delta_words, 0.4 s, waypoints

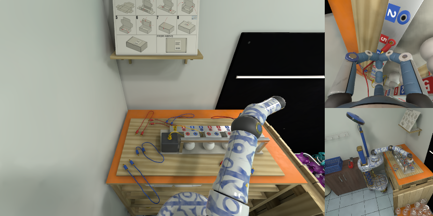R 491 627 589, -30 90 31, -30 22 -93, 0, tips 0 -7 135, 5 4 135, -7 5 135. Base. Head 0 40. Camera 1606, 0 64 76, 100 0 0

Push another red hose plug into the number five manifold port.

R right 15 up 2 near 14 tipnear 2 tipright 2 open 1t500511492i488493490m513492489 B500500500
